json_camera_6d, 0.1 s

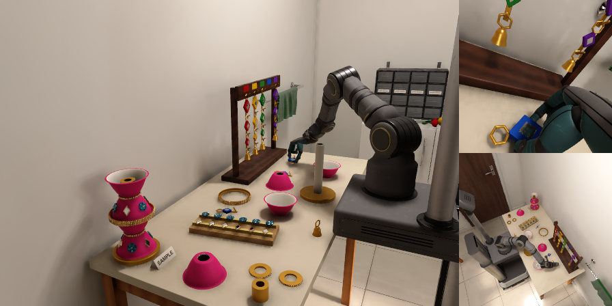R 278 24 1532, -25 95 19, -51 -30 81, 20, tips 13 14 105, 12 57 105, 6 37 58. Base. Camera 537, -3 -95 -31
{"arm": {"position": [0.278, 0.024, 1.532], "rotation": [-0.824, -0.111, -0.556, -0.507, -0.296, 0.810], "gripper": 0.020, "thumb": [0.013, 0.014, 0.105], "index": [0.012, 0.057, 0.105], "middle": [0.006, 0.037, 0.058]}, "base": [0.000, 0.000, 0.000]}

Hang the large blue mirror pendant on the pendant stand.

{"arm": {"position": [0.266, -0.015, 1.523], "rotation": [-0.845, -0.303, -0.441, -0.323, -0.367, 0.872], "gripper": 0.006, "thumb": [0.013, 0.021, 0.104], "index": [0.013, 0.052, 0.104], "middle": [0.006, 0.037, 0.055]}, "base": [0.000, 0.000, 0.000]}
